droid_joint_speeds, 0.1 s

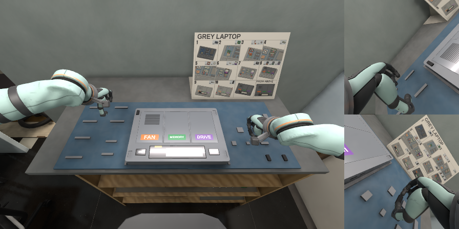R joints 40 83 -50 131 56 -75 91, 442 -301 54, 5 -8 -100, 100 1 5, 11, tips 14 22 91, 15 54 92, 5 38 54. L joints 64 73 -58 118 75 -81 87, 514 239 115, 0 0 -100, -100 3 0, 31, tips 13 -9 92, 13 -70 92, 5 -36 62. Torso joints 245. Base. Head 0 43. Camera 139 -1 525, 64 0 -77, 0 -100 0

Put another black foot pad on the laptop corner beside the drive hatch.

[0.52, -0.84, -0.15, -0.44, 0.10, -0.78, 0.12, 1.00, 0.000, 0.000, 0.000, 0.000, 0.000, 0.000, 0.000, 0.000, 0.000, 0.00, 0.00, 0.00, 0.01, 0.00, -0.01, 0.01, 0.61, 0.000, 0.000, 0.000, 0.000, 0.000, 0.000, 0.000, 0.000, 0.000, 0.000, 0.000, 0.000, 0.00, 0.00, 0.00]
